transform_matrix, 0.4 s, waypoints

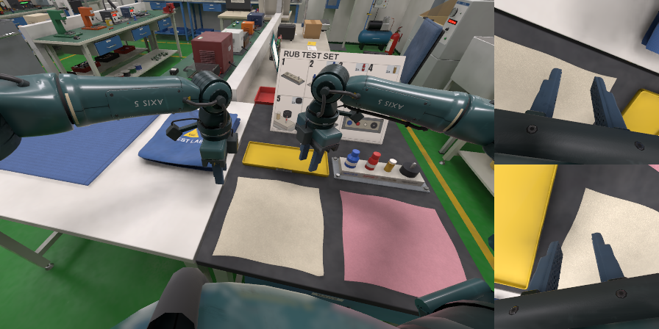R 457 -280 906, 0 0 -100, -99 -11 0, 36. L 470 -47 909, 0 0 -100, 95 -32 0, 36. Base. Camera 109 -21 1280, 70 -18 -69, -25 -97 0
right matrix: 0.109 -0.994 0.002 0.457 -0.994 -0.109 0.000 -0.280 0.001 -0.002 -1.000 0.906; gripper: 0.036
left matrix: 0.316 0.949 -0.004 0.470 0.949 -0.316 -0.001 -0.047 -0.002 -0.003 -1.000 0.909; gripper: 0.036
base: 0.000 0.000 0.000

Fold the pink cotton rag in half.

right matrix: -0.044 -0.999 -0.001 0.460 -0.999 0.044 0.003 -0.258 -0.003 0.001 -1.000 0.847
left matrix: 0.043 0.999 -0.001 0.467 0.999 -0.043 -0.010 -0.056 -0.010 0.000 -1.000 0.850
